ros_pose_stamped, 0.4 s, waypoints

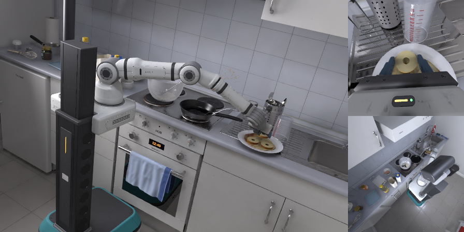R 508 -703 52, 76 -8 -64, -12 -99 -1, 62. Base. Camera -1065 -1057 771, 78 46 -42, 56 -81 16
pose: {position: {x: 0.5081, y: -0.7032, z: 0.0519}, orientation: {x: 0.905, y: -0.054, z: 0.421, w: 0.020}}
gripper: {position: 0.0624}
base: {forward: 0.0000, left: 0.0000, turn_left: 0.000}

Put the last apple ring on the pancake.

pose: {position: {x: 0.5075, y: -0.7043, z: 0.0411}, orientation: {x: 0.905, y: -0.055, z: 0.421, w: 0.020}}
gripper: {position: 0.0578}
base: {forward: 0.0002, left: 0.0000, turn_left: 0.000}
